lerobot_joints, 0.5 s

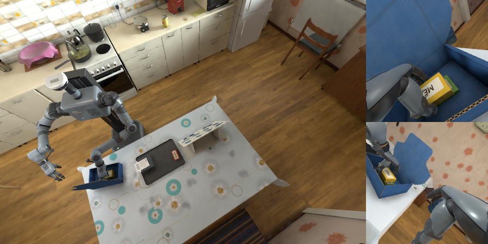R joints -8 56 6 132 57 -60 6, 516 -300 167, 21 10 -97, 88 41 23, 96, tips 17 -13 122, 29 106 123, 6 107 124, -13 40 67. L joints 34 21 -53 98 5 -80 63, 589 5 48, 5 0 -100, -100 0 -5, 52, tips 16 -9 124, 26 -78 125, 6 -78 124, -14 -42 56. Torso joints 595. Base. Camera 936 695 1403, -45 4 -89, 22 97 -7
{"right_j1.pos": -7.8, "right_j2.pos": 55.5, "right_j3.pos": 6.0, "right_j4.pos": 131.6, "right_j5.pos": 57.2, "right_j6.pos": -59.7, "right_j7.pos": 5.5, "right_grip.pos": 100, "right_thumb_x.pos": 17.0, "right_thumb_y.pos": -13.1, "right_thumb_z.pos": 121.6, "right_index_x.pos": 29.0, "right_index_y.pos": 105.7, "right_index_z.pos": 123.4, "right_middle_x.pos": 5.6, "right_middle_y.pos": 107.0, "right_middle_z.pos": 124.2, "right_ring_x.pos": -13.1, "right_ring_y.pos": 40.0, "right_ring_z.pos": 66.9, "left_j1.pos": 34.1, "left_j2.pos": 21.3, "left_j3.pos": -52.5, "left_j4.pos": 98.1, "left_j5.pos": 4.6, "left_j6.pos": -80.4, "left_j7.pos": 63.2, "left_grip.pos": 54, "left_thumb_x.pos": 15.9, "left_thumb_y.pos": -9.2, "left_thumb_z.pos": 123.6, "left_index_x.pos": 26.3, "left_index_y.pos": -77.6, "left_index_z.pos": 124.9, "left_middle_x.pos": 5.6, "left_middle_y.pos": -78.4, "left_middle_z.pos": 124.3, "left_ring_x.pos": -13.5, "left_ring_y.pos": -42.2, "left_ring_z.pos": 56.3, "t1.pos": 595.3, "forward.pos": 0.0, "left.pos": 0.0, "turn_left.pos": 0.0}

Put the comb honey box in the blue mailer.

{"right_j1.pos": -7.8, "right_j2.pos": 55.5, "right_j3.pos": 6.0, "right_j4.pos": 131.6, "right_j5.pos": 57.2, "right_j6.pos": -59.7, "right_j7.pos": 5.5, "right_grip.pos": 100, "right_thumb_x.pos": 17.1, "right_thumb_y.pos": -13.2, "right_thumb_z.pos": 121.6, "right_index_x.pos": 28.9, "right_index_y.pos": 105.9, "right_index_z.pos": 123.4, "right_middle_x.pos": 5.6, "right_middle_y.pos": 106.4, "right_middle_z.pos": 124.4, "right_ring_x.pos": -12.9, "right_ring_y.pos": 39.9, "right_ring_z.pos": 66.5, "left_j1.pos": 33.2, "left_j2.pos": 21.1, "left_j3.pos": -53.2, "left_j4.pos": 96.8, "left_j5.pos": 3.6, "left_j6.pos": -78.5, "left_j7.pos": 63.8, "left_grip.pos": 24, "left_thumb_x.pos": 18.5, "left_thumb_y.pos": -25.2, "left_thumb_z.pos": 122.5, "left_index_x.pos": 25.3, "left_index_y.pos": -68.6, "left_index_z.pos": 123.9, "left_middle_x.pos": 5.6, "left_middle_y.pos": -72.3, "left_middle_z.pos": 123.3, "left_ring_x.pos": -13.5, "left_ring_y.pos": -43.2, "left_ring_z.pos": 56.3, "t1.pos": 595.3, "forward.pos": 0.0, "left.pos": 0.0, "turn_left.pos": 0.0}
